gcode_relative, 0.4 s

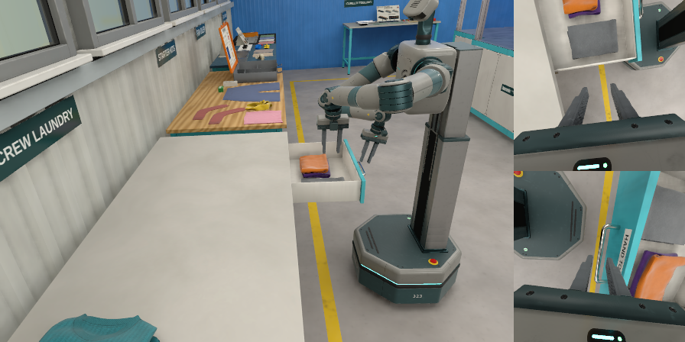R 250 -64 751, 26 0 -97, 97 0 26, 30. L 481 252 961, 0 -14 -99, -100 0 0, 50. Base. Camera 693 1739 1632, 7 -89 -46, -100 -5 -6

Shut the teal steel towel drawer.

T1 G91 G1 X4.2 Y-0.4 Z-13.9
